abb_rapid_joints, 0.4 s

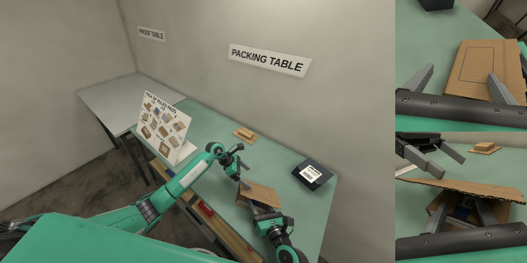R joints -35 6 -2 126 44 -24 137, 415 -189 944, 89 34 -30, 36 -93 0, 53. L joints 25 1 -37 91 -118 79 -44, 502 -145 985, -14 -81 -58, -98 4 18, 100. Torso joints 796. Base. Camera 133 16 1592, 71 15 -69, 21 -98 0
T_ROB_R: MoveAbsJ [-34.9,5.7,-1.6,126.4,44.3,-24.5,137.1], vmax, fine, tool0;
T_ROB_R: g_MoveTo 53.3;
T_ROB_L: MoveAbsJ [24.6,0.7,-36.5,90.7,-117.8,79.4,-43.6], vmax, fine, tool0;
T_ROB_L: g_MoveTo 99.9;
Set_torso [796.0];
Set_base [0.0,0.0,0.0];

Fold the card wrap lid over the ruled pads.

T_ROB_R: MoveAbsJ [-43.9,15.1,-2.2,133.8,46.4,-28.9,133.4], vmax, fine, tool0;
T_ROB_R: g_MoveTo 1.0;
T_ROB_L: MoveAbsJ [22.0,1.7,-37.3,90.8,-118.0,77.7,-44.3], vmax, fine, tool0;
Set_base [0.1,0.0,0.0];
